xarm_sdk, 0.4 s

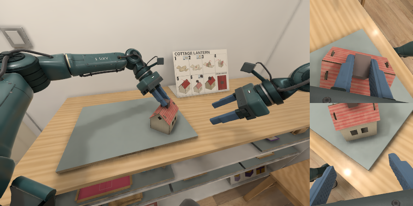R 454 -99 155, 14 69 -71, 98 -20 0, 85. L 492 82 144, -15 -69 -71, -98 20 0, 24. Base. Camera 115 23 393, 80 22 -56, 26 -96 0
right.set_servo_cartesian([453.5, -99.3, 155.3, -180.0, -44.6, 78.4])
right.set_gripper_position(660)
left.set_servo_cartesian([492.0, 81.7, 143.8, 179.6, -44.8, -101.4])
left.set_gripper_position(183)
base.move(0.0, 0.0, 0.0)

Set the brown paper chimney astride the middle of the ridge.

right.set_servo_cartesian([453.5, -99.3, 155.4, -180.0, -44.6, 78.4])
left.set_servo_cartesian([492.0, 81.7, 140.8, 179.7, -44.8, -101.4])
left.set_gripper_position(160)
base.move(-0.1, 0.0, 0.0)
